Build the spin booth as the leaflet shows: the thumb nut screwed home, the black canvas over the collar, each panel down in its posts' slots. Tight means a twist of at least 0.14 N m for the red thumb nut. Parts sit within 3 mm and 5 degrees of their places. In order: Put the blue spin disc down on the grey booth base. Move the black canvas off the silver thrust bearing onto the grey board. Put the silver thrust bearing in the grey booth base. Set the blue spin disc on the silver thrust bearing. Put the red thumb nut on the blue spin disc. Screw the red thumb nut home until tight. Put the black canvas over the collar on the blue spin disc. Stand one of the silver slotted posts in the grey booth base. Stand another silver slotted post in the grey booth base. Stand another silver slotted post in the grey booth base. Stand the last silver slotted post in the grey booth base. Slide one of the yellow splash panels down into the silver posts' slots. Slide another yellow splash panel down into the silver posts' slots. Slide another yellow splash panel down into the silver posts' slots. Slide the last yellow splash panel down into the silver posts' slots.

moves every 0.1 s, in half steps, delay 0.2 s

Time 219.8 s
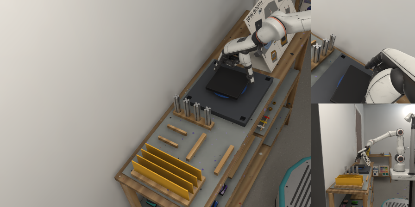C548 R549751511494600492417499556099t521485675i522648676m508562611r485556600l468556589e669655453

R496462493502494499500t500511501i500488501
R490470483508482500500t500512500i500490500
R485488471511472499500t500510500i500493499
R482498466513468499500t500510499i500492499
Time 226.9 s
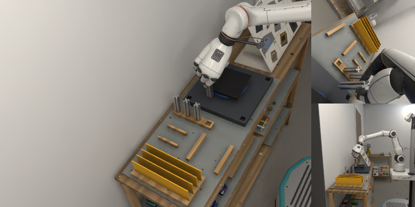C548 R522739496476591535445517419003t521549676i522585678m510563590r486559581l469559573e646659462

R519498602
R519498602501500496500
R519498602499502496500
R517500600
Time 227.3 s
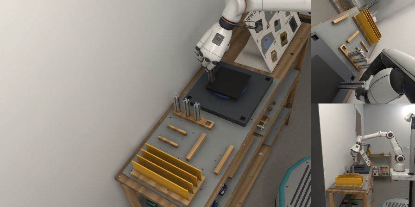C548 R526739518478591534445517418004t521549676i522585678m510564589r486560580l469560572e642662469

R519498600501502496500
R519498600
R517498600501500498500
R518502598499502498500
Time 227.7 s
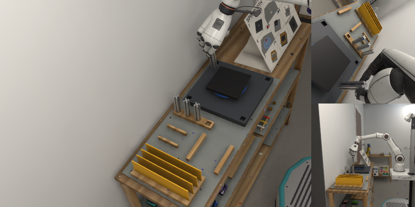C548 R530739540480592533445518419004t521549676i522585678m510564589r486560580l469560572e636667480

R514520580
R512540559
R507546529502500499500
R502540507
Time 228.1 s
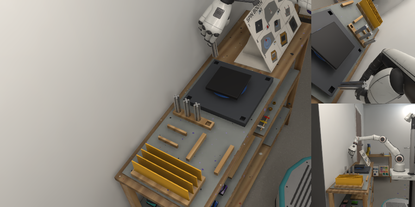C548 R533743560482593532444517419004t521549676i522585678m510564589r486560580l469560572e631676493

R501522498
hold
hold
hold
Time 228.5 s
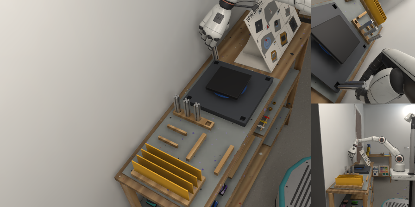C548 R534750562482593532444518419004t521549676i522585678m510564589r486560580l469560572e630678495

hold
hold
hold
R501498496
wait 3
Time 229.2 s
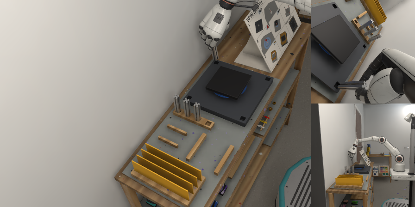C548 R534750562482593533444518419004t521549676i522585678m510564589r486560580l469560572e630678495

R511510499
R515520498
R511516499
R502510499
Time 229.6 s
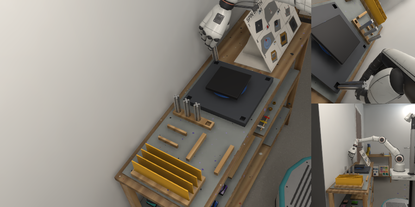C548 R534751562482593533444518419004t521549676i522585678m510564589r486560580l469560572e631678495

R498506499
R496506499
R496504499
R500504500
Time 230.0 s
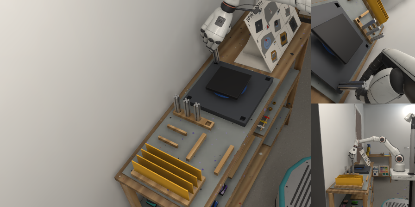C548 R535754562482593533444518419004t521549676i522585678m510564589r486560580l469560572e631677495

R510504503496498507500
R519504507494498515500
R522502510493496519500
R521502507492496516500
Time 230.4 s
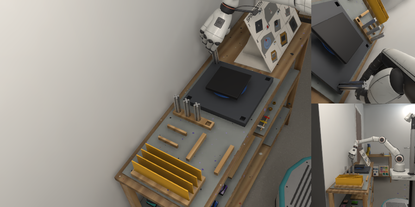C548 R535756562481593532445516418004t521549676i522585678m510564589r486560580l469560572e631678495

R514502504496498509500
hold
R502498499500500500500
hold
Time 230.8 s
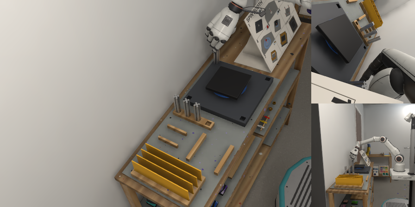C548 R538757563469591527445506417004t521549676i522585678m510564589r486560580l469560572e635676496

R502500499t502514496i503483494r499501499
R501504496503502497500
R501510496505504495500
R501514496507504496500
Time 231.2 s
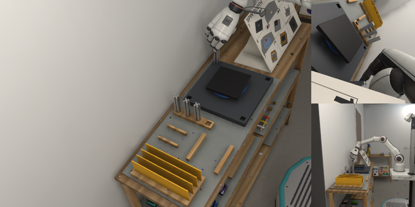C548 R538757563469591527445506417004t521549676i522585678m510564589r486560580l469560572e636676497

R502514499507502496500
R502508499
hold
hold
